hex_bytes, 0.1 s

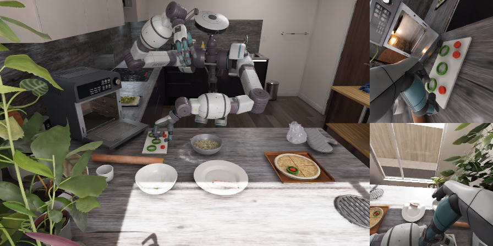R 29 204 1152, 39 92 -6, -29 6 -96, 119, tips 21 -14 152, 30 130 154, 6 130 155. L -137 674 1157, -16 94 -31, 88 -1 -48, 21, tips 24 -29 133, 25 -87 135, 9 -54 93. Base. Camera 737, 0 43 90, 100 0 0

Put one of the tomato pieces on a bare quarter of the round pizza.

80080080080080080000080080080080080080080080080083681A85E800800800D34800800800800800800800800800800800800
